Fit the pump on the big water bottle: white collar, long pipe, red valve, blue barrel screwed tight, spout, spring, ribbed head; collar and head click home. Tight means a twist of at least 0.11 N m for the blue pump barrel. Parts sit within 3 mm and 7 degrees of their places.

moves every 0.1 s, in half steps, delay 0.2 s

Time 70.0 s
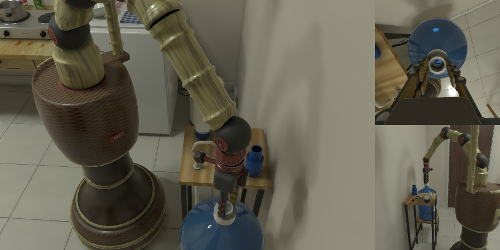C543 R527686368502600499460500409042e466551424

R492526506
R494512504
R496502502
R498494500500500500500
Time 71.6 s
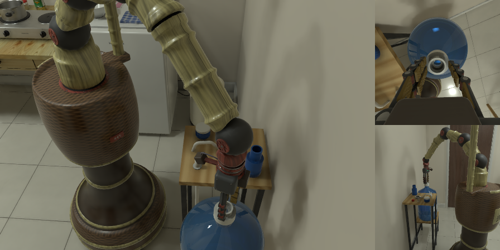C543 R527687368501600500460501409054e466551424

R496478506
R493460514500500500485
R484458543
R471468575
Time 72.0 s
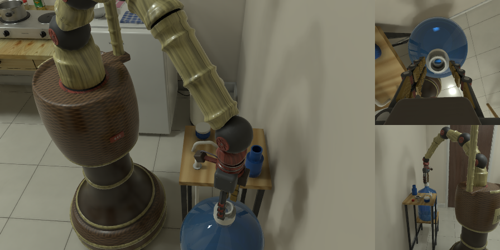C543 R527684368501600500459501409058e466550425

R464482599
R464490605
R462502607502500502500
R462508605
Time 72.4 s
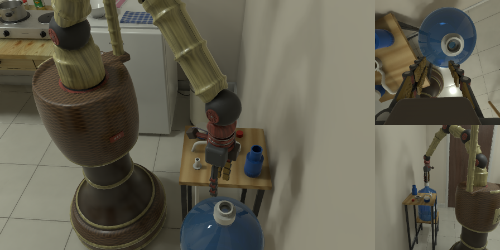C543 R521679385502600499459500409051e461539434

R464514605
R462520603
R464532599502498502500
R469542587
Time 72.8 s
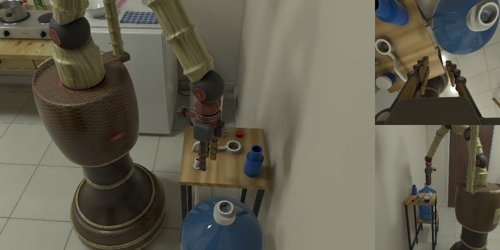C543 R514681405501600499459500409042e458532446

R480548555
R489544524
R494526504
R496506500
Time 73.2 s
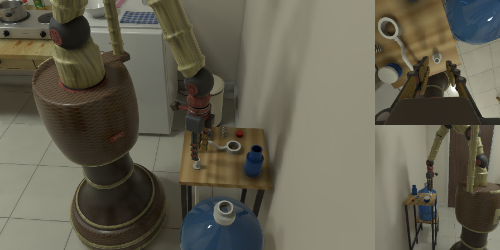C543 R508690423500600499460499408042e459532452

hold
hold
hold
hold
